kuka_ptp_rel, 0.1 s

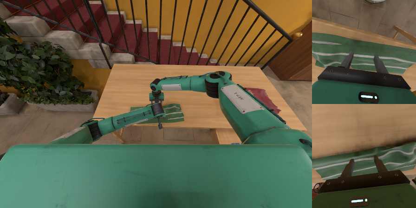R joints 72 7 -112 64 91 -66 -124, 586 -5 868, -16 -1 -99, 4 -100 0, 61. L joints 34 16 -73 98 24 -89 74, 473 -7 869, 24 1 -97, -4 100 0, 64. Torso joints 830. Base. Head 0 57. Camera 126 1 1607, 54 0 -84, 0 -100 0

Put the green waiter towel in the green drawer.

R: PTP_REL {A1 -0.49, A2 -0.15, A3 -0.06, A4 -0.42, A5 -0.26, A6 0.28, A7 -0.12}
L: PTP_REL {A1 -0.56, A2 -0.08, A3 -0.33, A4 -0.27, A5 -0.61, A6 0.48, A7 0.24}
